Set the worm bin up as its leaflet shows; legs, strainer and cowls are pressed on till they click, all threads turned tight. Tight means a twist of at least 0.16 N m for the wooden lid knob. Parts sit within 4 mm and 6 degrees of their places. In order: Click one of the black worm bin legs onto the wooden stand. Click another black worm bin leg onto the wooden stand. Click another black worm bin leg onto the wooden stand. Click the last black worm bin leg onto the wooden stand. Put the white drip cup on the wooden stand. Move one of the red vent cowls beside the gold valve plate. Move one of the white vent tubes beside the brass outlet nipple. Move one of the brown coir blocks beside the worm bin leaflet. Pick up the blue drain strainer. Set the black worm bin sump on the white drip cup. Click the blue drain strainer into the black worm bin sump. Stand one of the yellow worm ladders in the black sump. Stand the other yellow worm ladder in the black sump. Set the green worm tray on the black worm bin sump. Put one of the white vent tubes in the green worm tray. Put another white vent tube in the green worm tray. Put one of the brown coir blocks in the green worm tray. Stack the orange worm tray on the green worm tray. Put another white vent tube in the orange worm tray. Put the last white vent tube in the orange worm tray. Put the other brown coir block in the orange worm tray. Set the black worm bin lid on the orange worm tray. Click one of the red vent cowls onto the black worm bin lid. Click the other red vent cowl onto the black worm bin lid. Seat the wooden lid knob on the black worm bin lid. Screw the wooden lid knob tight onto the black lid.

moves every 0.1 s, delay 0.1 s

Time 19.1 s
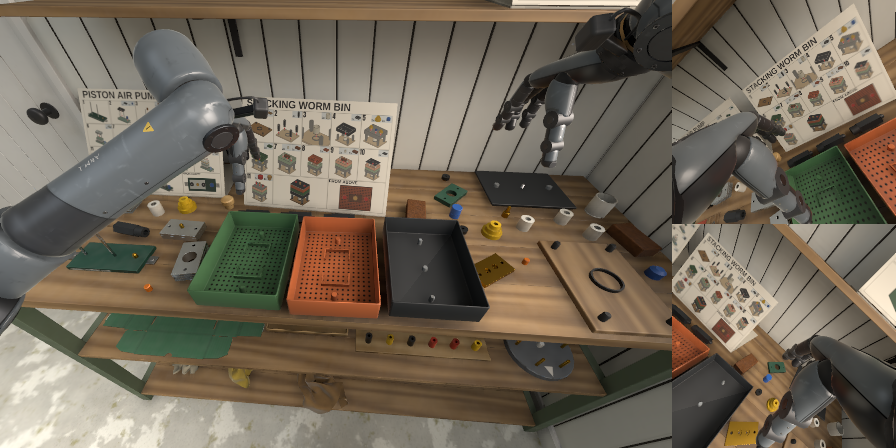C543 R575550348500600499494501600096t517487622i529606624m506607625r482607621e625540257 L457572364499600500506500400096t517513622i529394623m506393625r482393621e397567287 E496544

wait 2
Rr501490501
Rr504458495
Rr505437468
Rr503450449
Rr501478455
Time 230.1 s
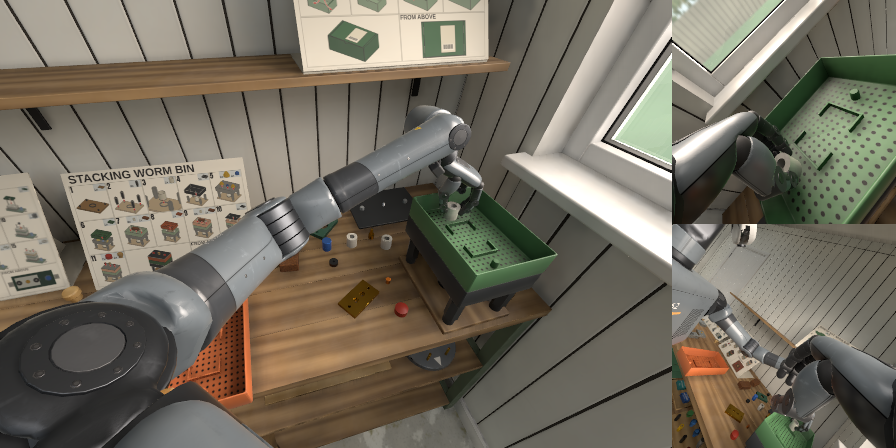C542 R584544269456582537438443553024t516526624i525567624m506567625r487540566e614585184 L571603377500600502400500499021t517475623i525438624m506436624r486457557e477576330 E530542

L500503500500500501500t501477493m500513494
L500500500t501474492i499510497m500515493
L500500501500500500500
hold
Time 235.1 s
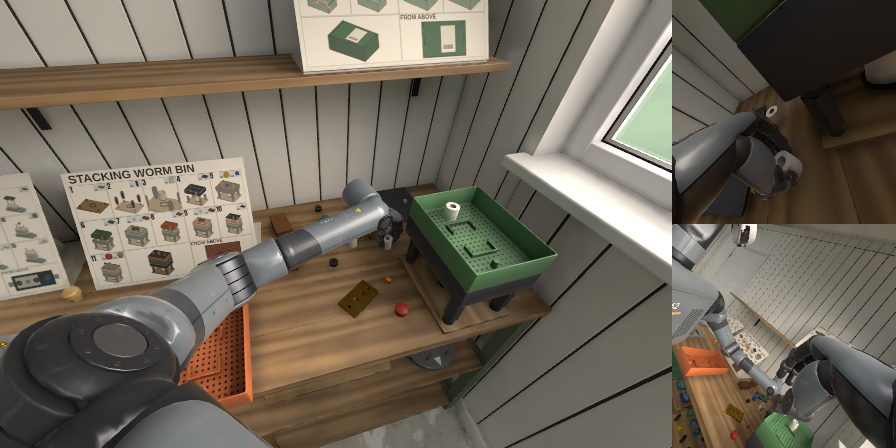C542 R584544269456582537438443553024t516526624i525567624m506567625r487540566e614585184 L539646394500600500420500439023t517473623i525433624m506434625r487459564e453598320 E530542

L500470500t502480494r500500497e494489507
L500454500
L500443499r500500497
L500438500t502478493i499511497m500512495
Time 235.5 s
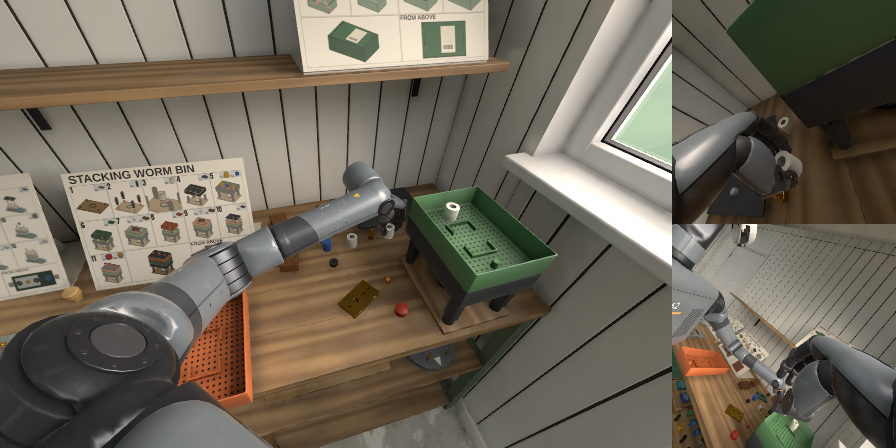C542 R584544269456582537438443553024t516526624i525567624m506567625r487540566e614585184 L539628394501600500420501439022t517473623i525434624m506435625r487459561e451592324 E530542

L499437500t502475491i499513496m500513494r500499497
L500437500t503472490i499514496m500515493
L501438498t503471489i499515495r500499498
L507442491499502501500t503474491i499514496m500514494r500499498
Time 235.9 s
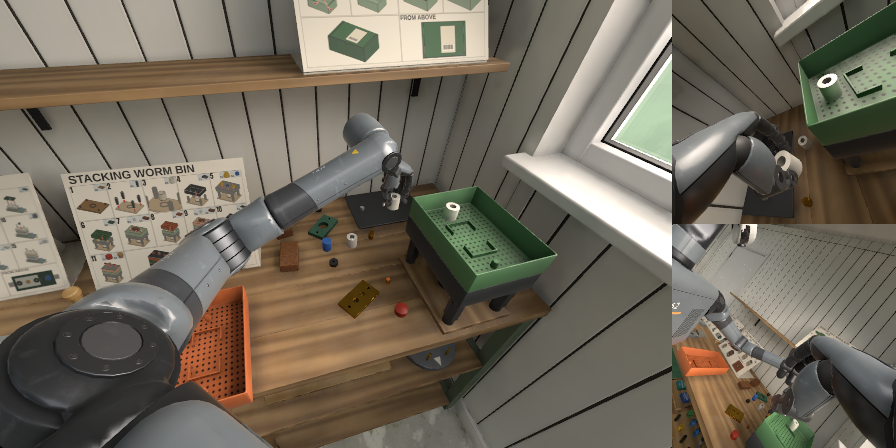C542 R584544269456582537438443553024t516526624i525567624m506567625r487540566e614585184 L539601394501600500420501439022t517473623i525434624m506435625r487458558e452583329 E530542

L514449482499504501500t502478493i499511497m500512495
L525467469500507500500t502480494m500511496r500499499
L534486457500509500500
L538496452500509501500t502478493m500512495
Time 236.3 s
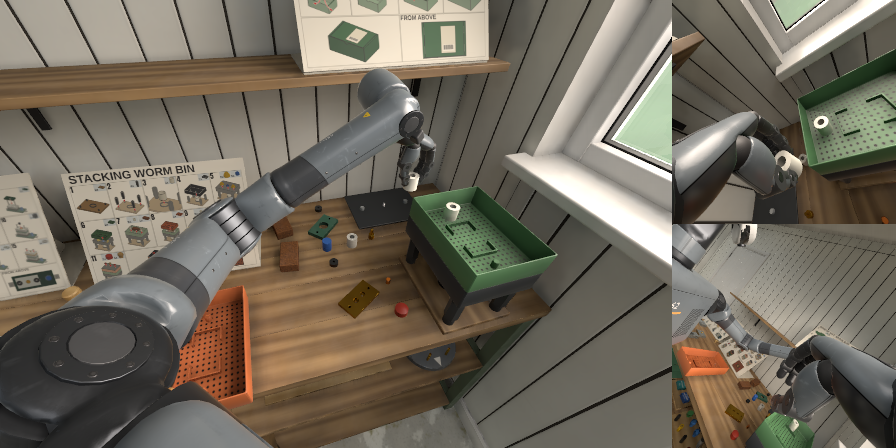C542 R584544269456582537438443553024t516526624i525567624m506567625r487540566e614585184 L549586381500600500415500447022t517473623i525434624m506435625r486457556e458578331 E530542

L539498451499510501500t502479494m500511495
L538500451499510500500t502477492i499512496m500513494
L538500450499510500500t502478493i499511497m500512495
L537501451500510500500t502479494m500511496e523500497
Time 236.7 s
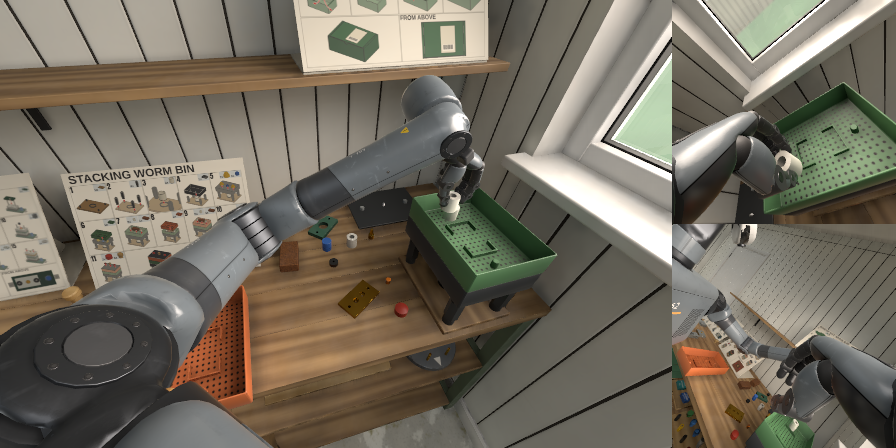C542 R584544269456582537438443553024t516526624i525567624m506567625r487540566e614585184 L566586360499600499408499460022t517473623i525434624m506435624r486457556e468579330 E530542

L537503452500510500500e524499496
L533509457499509500500
L527517466499507500500
L516522479
